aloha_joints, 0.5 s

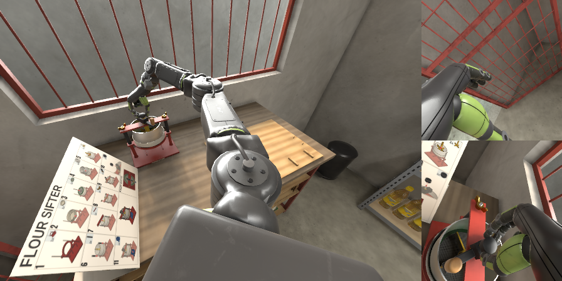R joints 91 65 -86 42 116 -70 -52, 543 -569 248, -1 1 -100, 90 43 -1, 20, tips 14 29 124, 24 64 125, 6 63 125, -10 40 63, -21 39 57. L joints 82 77 -37 125 83 -106 51, 375 343 416, 1 0 -100, -98 -17 -1, 96, tips 15 12 123, 21 -106 124, 4 -106 125, -13 -107 122, -28 -104 102. Torso joints 466. Base. Head -72 42. Camera 49 -80 642, 23 -71 -67, -95 -31 0
[1.428, 1.339, -0.644, 2.190, 1.441, -1.856, 0.888, 1.00, 0.015, 0.012, 0.123, 0.021, -0.106, 0.124, 0.004, -0.106, 0.125, -0.013, -0.107, 0.122, -0.028, -0.104, 0.102, 1.590, 1.132, -1.506, 0.740, 2.016, -1.222, -0.910, 0.20, 0.014, 0.029, 0.124, 0.024, 0.064, 0.125, 0.006, 0.063, 0.125, -0.010, 0.040, 0.063, -0.021, 0.039, 0.057, 0.466, 0.000, 0.000, 0.000, -1.257, 0.732]

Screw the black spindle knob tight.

[1.427, 1.338, -0.645, 2.188, 1.440, -1.855, 0.887, 1.00, 0.015, 0.012, 0.123, 0.021, -0.106, 0.124, 0.004, -0.106, 0.125, -0.013, -0.107, 0.122, -0.028, -0.104, 0.102, 1.672, 1.299, -1.635, 1.257, 1.402, -0.989, 0.326, 0.05, 0.016, 0.045, 0.120, 0.022, 0.055, 0.122, 0.006, 0.055, 0.122, -0.010, 0.040, 0.059, -0.021, 0.039, 0.054, 0.466, 0.000, 0.000, 0.000, -1.254, 0.732]
